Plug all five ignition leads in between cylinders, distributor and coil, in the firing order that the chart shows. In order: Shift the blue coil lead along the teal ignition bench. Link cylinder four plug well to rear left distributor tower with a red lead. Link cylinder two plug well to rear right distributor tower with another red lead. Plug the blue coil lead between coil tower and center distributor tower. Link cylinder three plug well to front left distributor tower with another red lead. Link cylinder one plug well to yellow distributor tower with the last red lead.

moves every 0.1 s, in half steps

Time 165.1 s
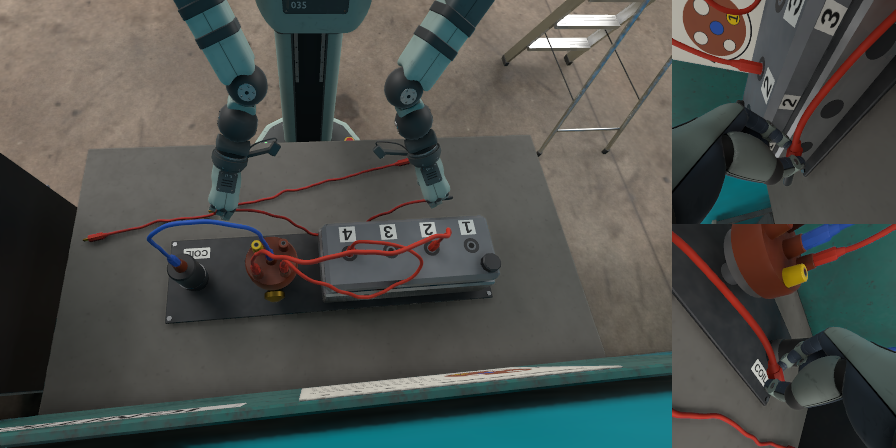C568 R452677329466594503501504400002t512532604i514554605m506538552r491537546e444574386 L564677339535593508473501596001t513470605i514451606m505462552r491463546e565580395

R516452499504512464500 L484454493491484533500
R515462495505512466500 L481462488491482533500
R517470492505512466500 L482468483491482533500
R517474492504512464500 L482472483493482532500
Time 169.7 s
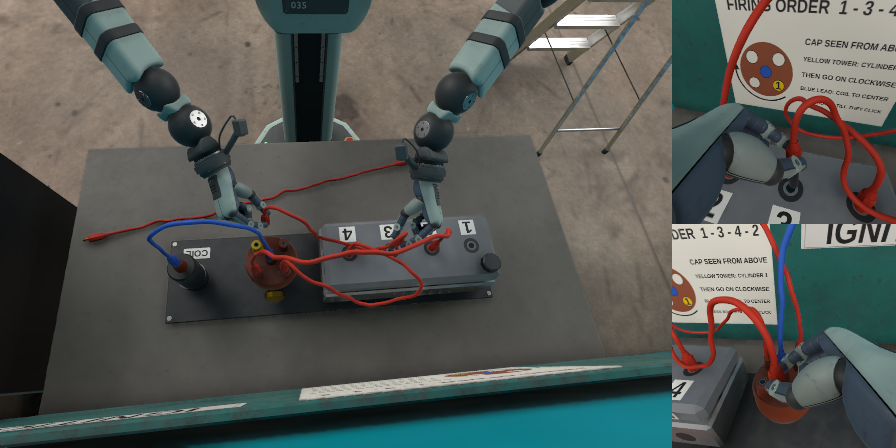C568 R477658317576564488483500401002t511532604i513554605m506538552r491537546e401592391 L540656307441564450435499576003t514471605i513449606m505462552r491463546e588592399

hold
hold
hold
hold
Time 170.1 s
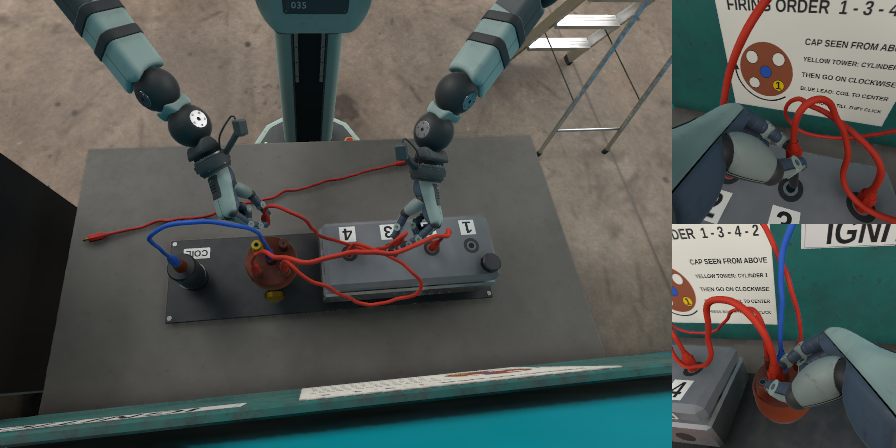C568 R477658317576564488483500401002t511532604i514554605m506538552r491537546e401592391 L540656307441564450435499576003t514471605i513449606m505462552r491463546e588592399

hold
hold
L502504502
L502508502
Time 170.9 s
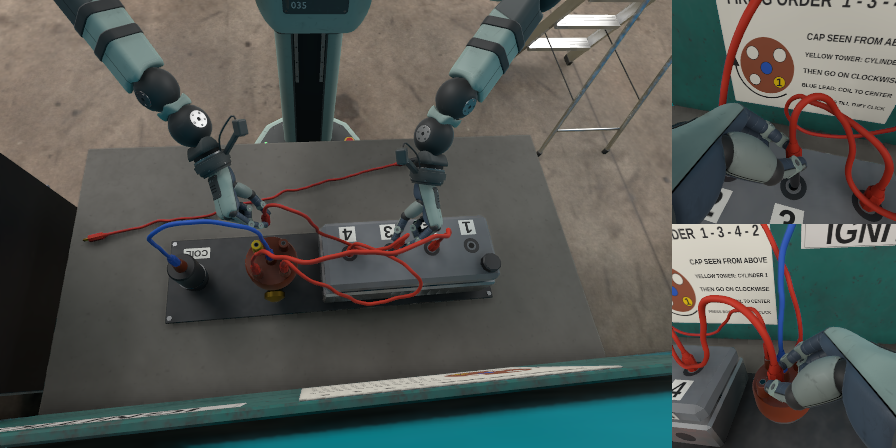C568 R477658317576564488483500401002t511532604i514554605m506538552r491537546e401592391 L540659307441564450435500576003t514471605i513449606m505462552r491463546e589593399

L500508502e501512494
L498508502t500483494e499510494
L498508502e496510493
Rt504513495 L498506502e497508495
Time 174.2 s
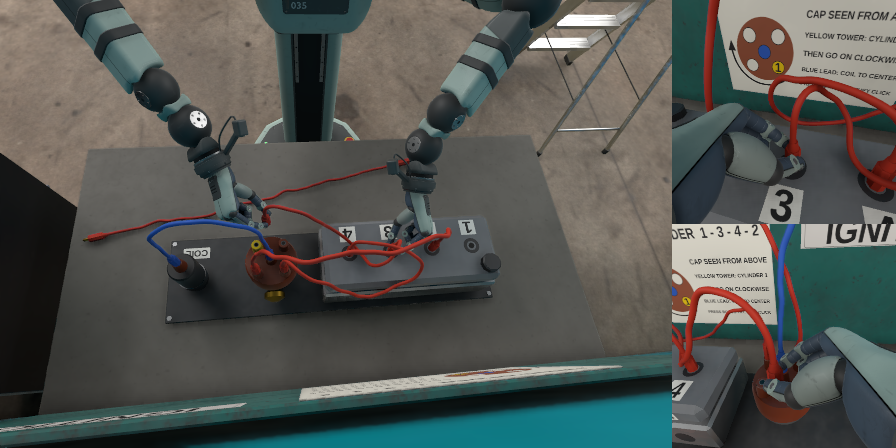C568 R477658317576564488483500401002t513531604i514554605m506538552r491537546e400592391 L539668308442565450435500576002t512470604i513448606m505462552r491463547e587598396

L499498504
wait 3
Lt505472486i506530485
Lt502487496i502514496
Lt500501500i500499500
hold
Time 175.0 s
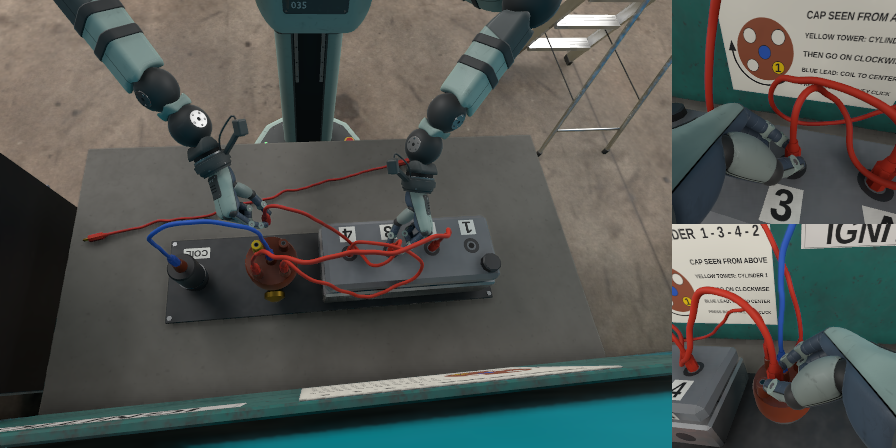C568 R477658317576564488483500401002t513531604i514554605m506538552r491537546e400592391 L539668308442564450435500576003t512470605i513447606m505462552r491463547e588598396

L500498502t500501500
Li500501500
Lt500502500i500499500
Lt501507499i500496499m500500502r500501502
Lt501509500i500493499m500500503r500502505
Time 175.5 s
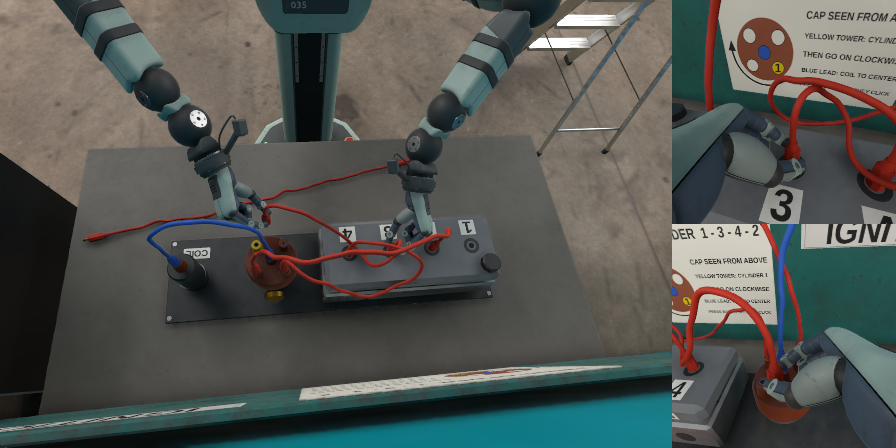C568 R477658317576564488483500401002t513531604i514554605m506538552r491537546e401592391 L539668308442564450435500576008t512474604i513444606m505462553r491464548e588598396

Lt501506500i500496499m500501507r500502506
Lt500503500i500499500m500500505r500501505
Li500502500m500500505r500501503
Lm500500502r500501502
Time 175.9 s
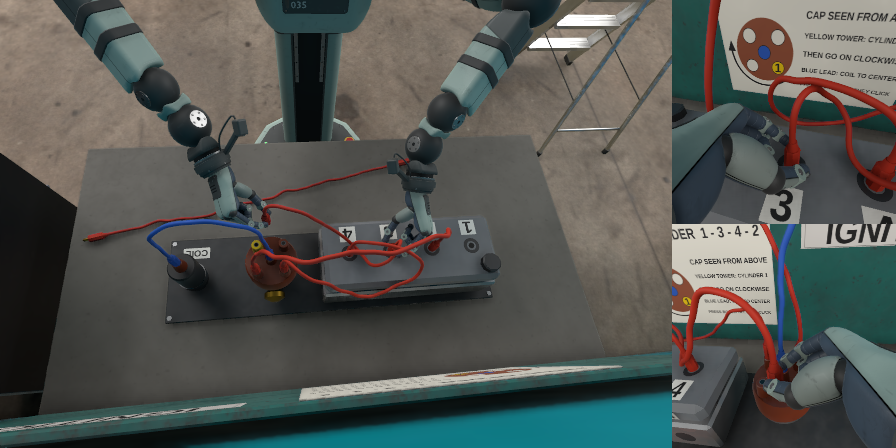C568 R477658317576564488483500401002t513531604i514554605m506538552r491537546e401592391 L539668308442564450435500576015t513479604i513440605m505462559r491466554e588598396

Lm500500502
hold
R503498503500504500500 L503496503m500500501
R503496503500508500500 L505492505m500500501
R507496505500518500500 L508488508
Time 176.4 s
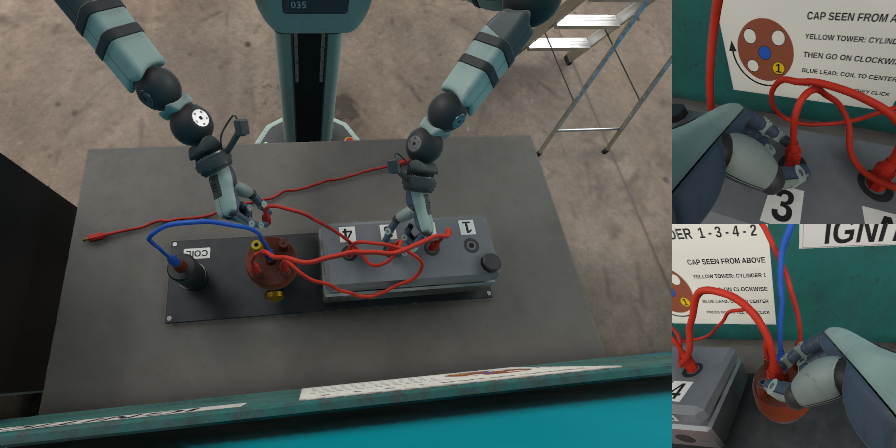C568 R477658317575564486481501402002t513531604i514554605m506538552r491537546e401591391 L539668308442564450435500576015t513480604i513441605m505463561r491467555e588598396

R509496504500526500500 L513484514m500500501
R512496508500532500500 L518482519
R512494508500536500500 L526480525m500501501
R514494507500538500500t502514495i502484494 L525480531500506502500
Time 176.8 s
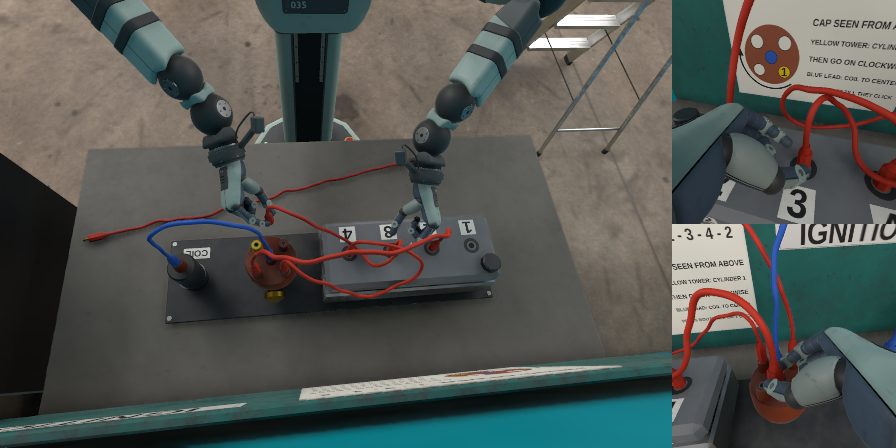C568 R478657317570564470460501408002t513531604i514554605m506538552r491537546e407588388 L543664311442564450435500576014t513480604i513442605m505463562r491467555e592595400

R513494505500536500500t502518493i502481492 L522482536500510502500
R513494505500536500500t503521491i503477490 L514484538500516500500
R513496505500536500500t504525489i504475489 L507488540500522500500
R513498501500536500500t504528486i505473487 L499492541500526500500
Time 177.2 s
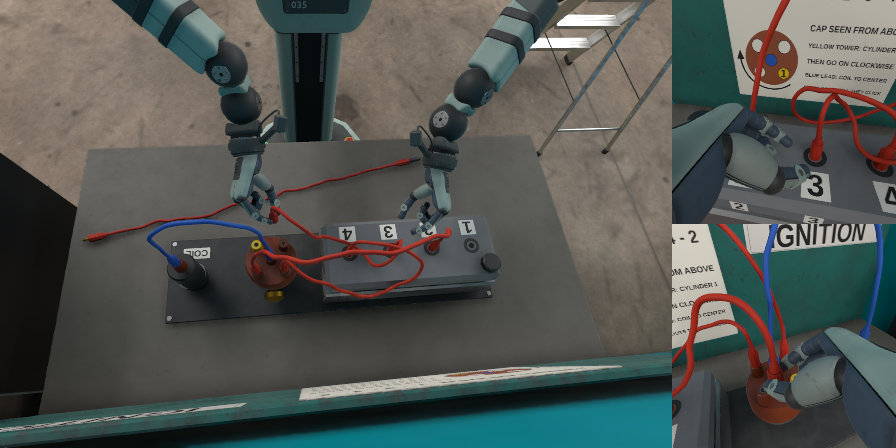C568 R481656317560564453438500421002t513531604i513553604m506538552r491537546e422583384 L546661319437564457444500583014t513480604i513442605m505464562r491467555e599594408

R513500495500532500500t505531483i506470484 L496492540500526500500
R513504485500524500500 L496492538500526500500
R513510475500516500500t504525488i505474488 L496494536500524500500
R511512473500510500500t503517493i503481493 L496496529500520500500
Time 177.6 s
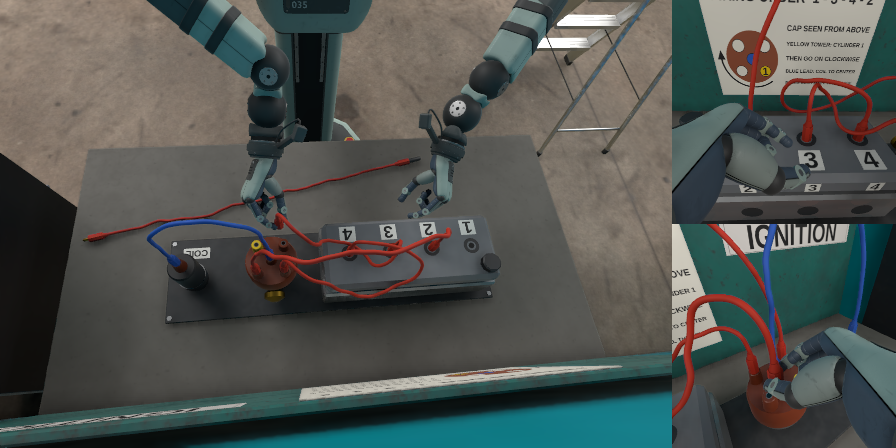C568 R484657314551565443425500434002t513532604i513553604m506538552r491537546e436584380 L545660327430564469459500591014t513480604i513442605m505464562r491467555e605595414

R507508478t502513495i502486495 L496496519500514500500
R501504487 L496496511
hold
hold
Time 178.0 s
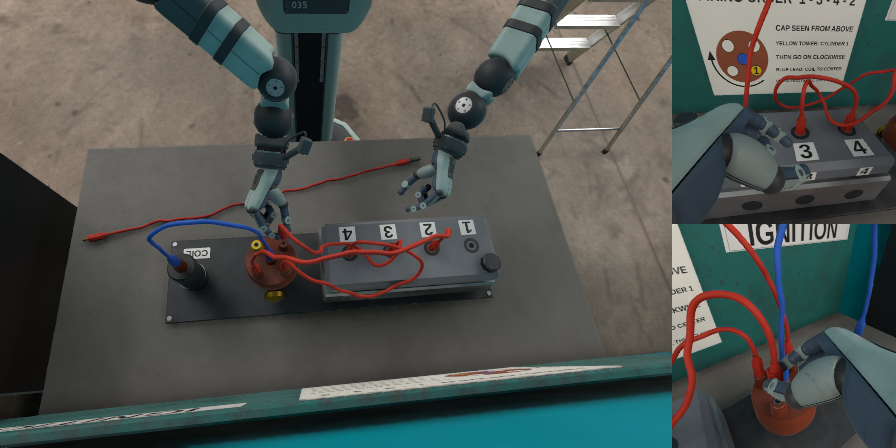C568 R485659310550565442424500435002t513531604i513554605m506538552r491537546e438586379 L545660329428564473465500594014t513480604i513442605m505464562r491467555e607595417

L498498502
hold
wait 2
R497500503
hold
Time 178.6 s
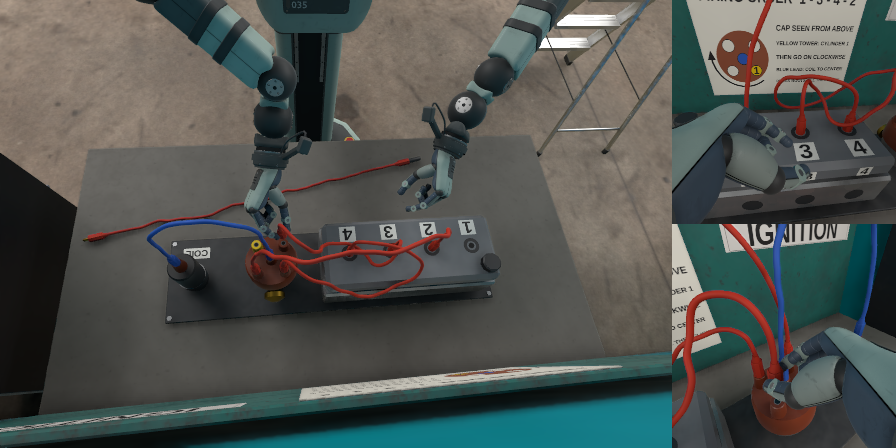C568 R485659310550565442424500435002t513531604i513554605m506538552r491537546e438586379 L545660329428564473465500594014t513480604i513442605m505464562r491467555e607595417

hold
Rt501513495
hold
R498500500
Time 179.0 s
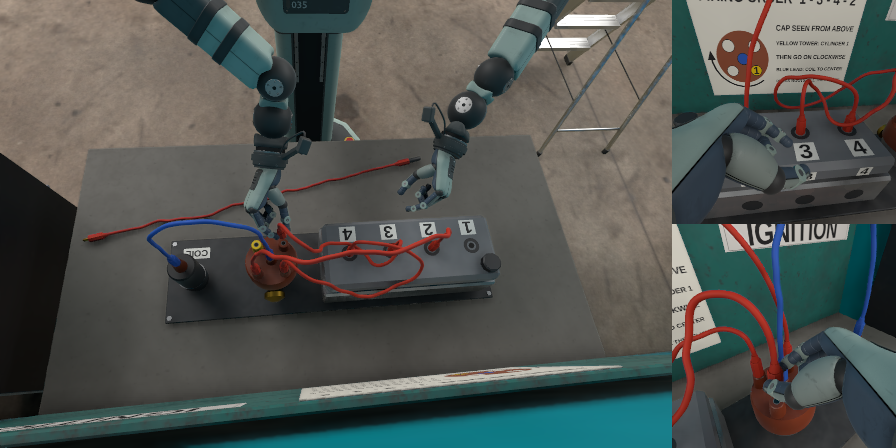C568 R484659311550565442424500435003t513531604i513553605m506538552r491537546e438586379 L545660329428564473465500594014t513480604i513442605m505464562r491467555e607595417

R498502500
R498506498
R500512498
R502514498
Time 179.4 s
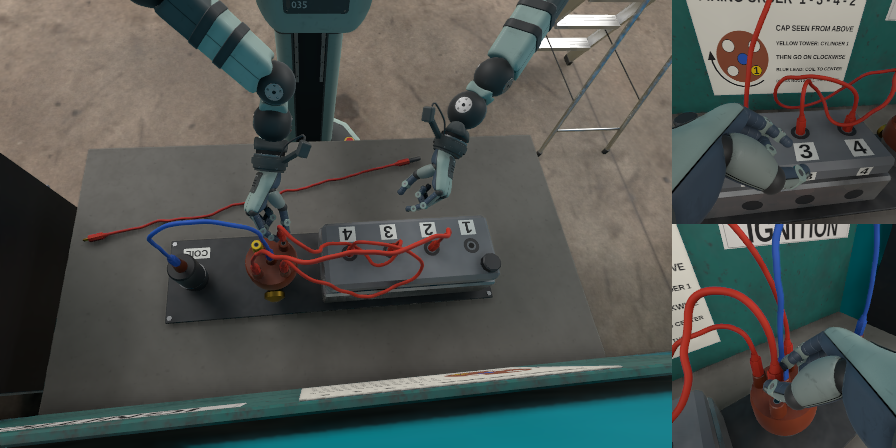C568 R484661310550565442424500435003t513531604i513553605m506538552r491537546e438587379 L545660329428564473465500594014t513480604i513442605m505464562r491467555e607595417

R502512498
R500506500
hold
hold
hold
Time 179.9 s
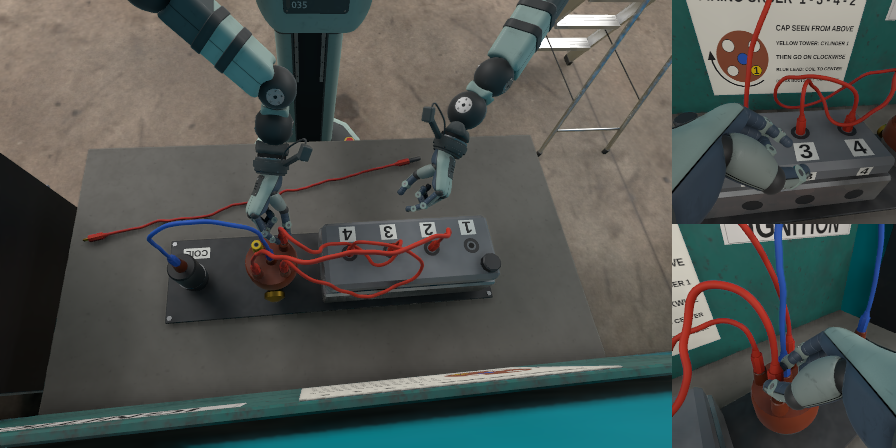C568 R485662309550565442424500435003t513531604i513553605m506538552r491537546e439588378 L545660329428564473465500594014t513480604i513442605m505464562r491467555e607595417

R499502504
R499504506
R497506505
R494506501t500514495
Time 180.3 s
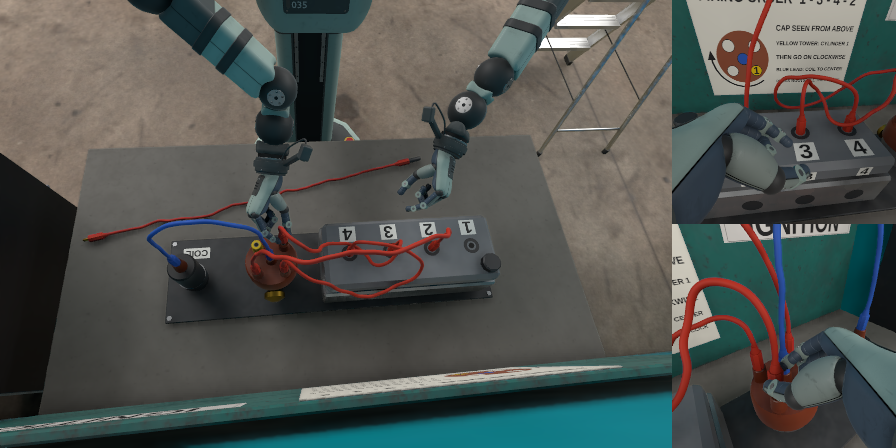C568 R485663310550564442424500435003t513531604i513553605m506538552r491537546e439589378 L545660329428564473465500594014t513480604i513442605m505464562r491467555e607595417

R494506499
R496506501
R498506500
R498506502
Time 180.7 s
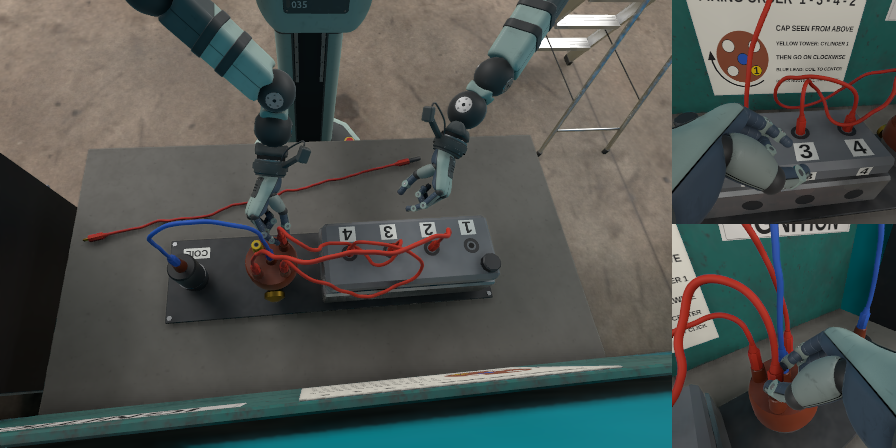C568 R484664310550564442424500435003t512531604i513553605m506538552r491537546e439589377 L545660330428564473465500594014t513480604i513442605m505464562r491467555e607595417

Rt501517493i503483493
Rt502521492i504479492
Rt502524489i504477490
Rt503527487i504474487
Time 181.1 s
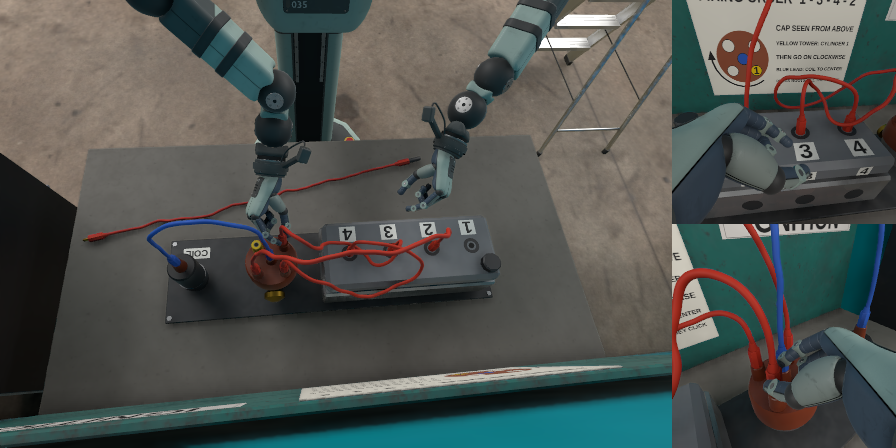C568 R485665310550564442424500435002t513531604i517553605m506538552r491537546e439590377 L545660330428564473465500594014t513480604i513442605m505464562r491467555e607595417

R498502500t503529485i501472485
Rt504531484i503470484
hold
Rt505531483
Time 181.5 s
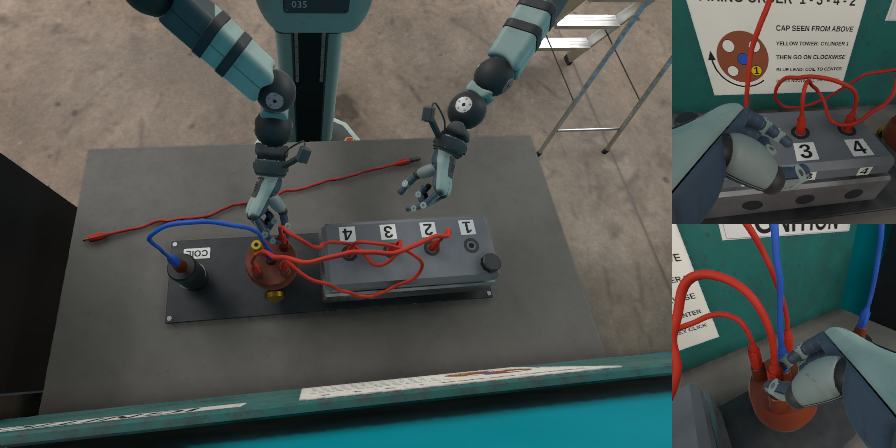C568 R484664310550564442424500435002t512531604i514553605m506538552r491537546e439590377 L545660330428564473465500594014t513480604i513442605m505464562r491467555e607595417

R500504502
R502504502
R503510503
R501518504
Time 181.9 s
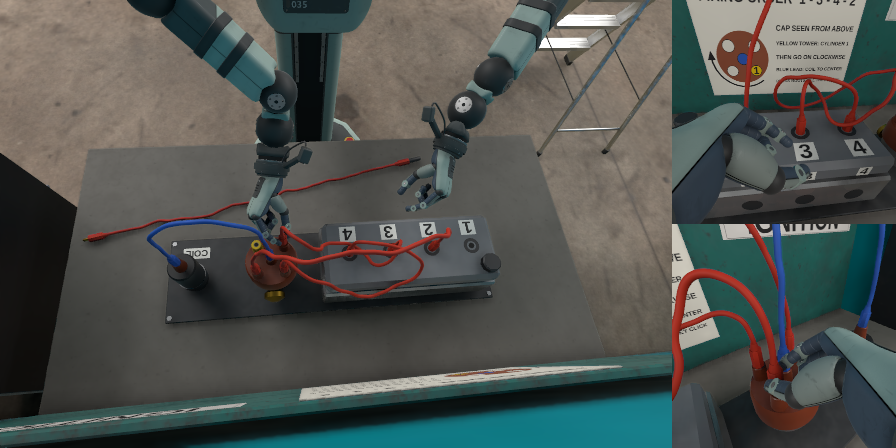C568 R485665310550564441424500435001t512532604i514553605m506538552r491537546e440590377 L545660330428564473465500594014t513480604i513442605m505464562r491467555e607595416

R501524506
R501526506
R501530506
R501536506t503529484
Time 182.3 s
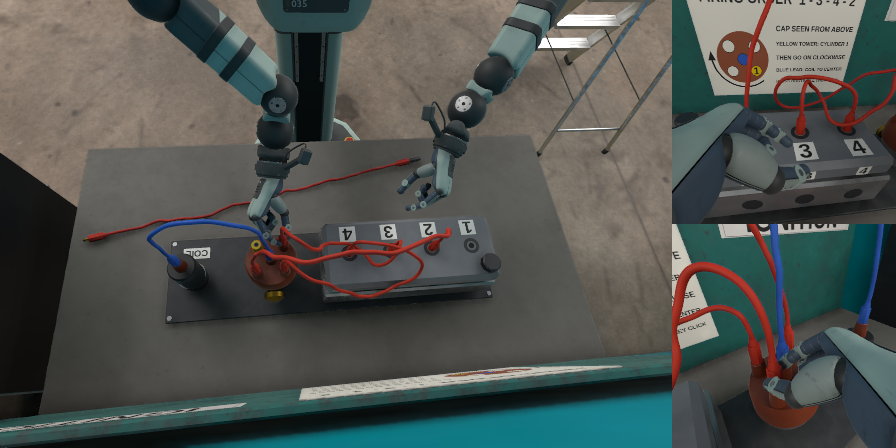C568 R485667310550563440424499435001t515532604i515553605m506538552r491537546e441591376 L545659330428564473465500594014t513480604i513442605m505464562r491467555e607595416

R503540505t503530483i504470484
R505540505
R504540507
hold
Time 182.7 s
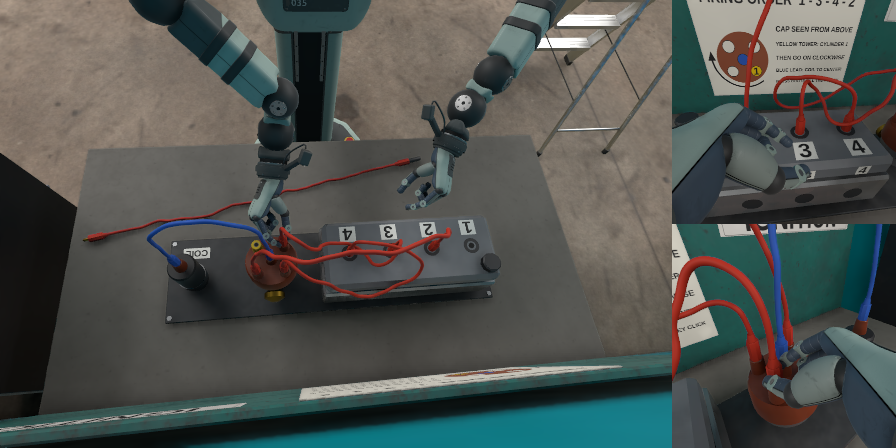C568 R485668310550562439424498435000t516533603i515555605m506538552r491537546e441593376 L545659330428564473465500594014t513480604i513442605m505464562r491467555e607595416

hold
hold
R502512502
R500492498
R500490498
